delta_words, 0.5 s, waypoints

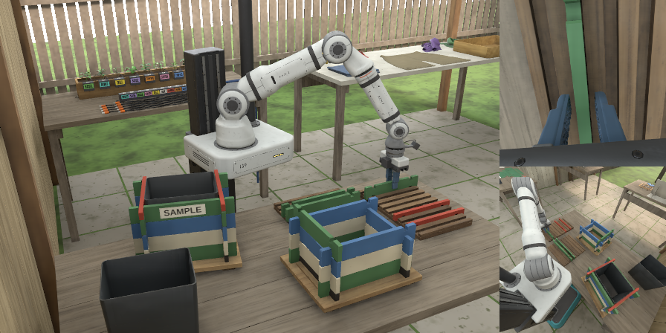R 512 827 1625, 0 100 0, 39 0 -92, 24. Base. Camera 880, -1 41 91, 100 3 0

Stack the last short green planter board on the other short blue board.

R right 1 up 6 close 24 B500500500
